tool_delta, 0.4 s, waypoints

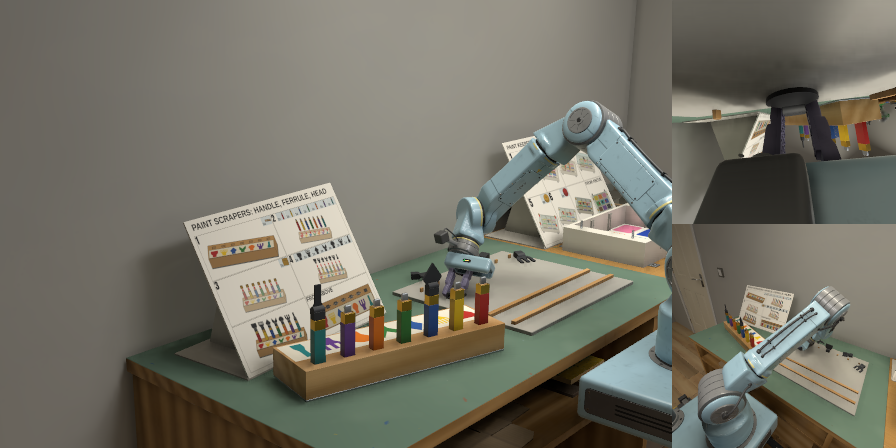R 246 651 1879, -36 74 -57, 85 2 -52, 22. Base. Camera 1526, 0 26 97, 100 0 0

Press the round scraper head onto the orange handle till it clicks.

R493499493500499500478 B500501500
